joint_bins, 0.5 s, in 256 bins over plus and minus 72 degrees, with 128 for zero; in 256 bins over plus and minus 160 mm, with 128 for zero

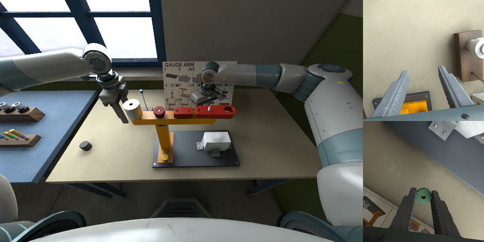R joints 89 30 -96 102 -92 84 -136, 595 -115 54, 0 0 -100, -47 88 0, 29. L joints 97 52 -91 120 95 -91 -21, 520 258 141, 0 0 -100, 100 1 0, 57. Torso joints 652. Base. Head 0 50. Camera 134 1 564, 64 0 -77, 0 -100 0

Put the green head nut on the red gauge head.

146 129 141 139 149 144 108 0 128 128 128 128 128 128 128 114 128 128 128 128 128 128
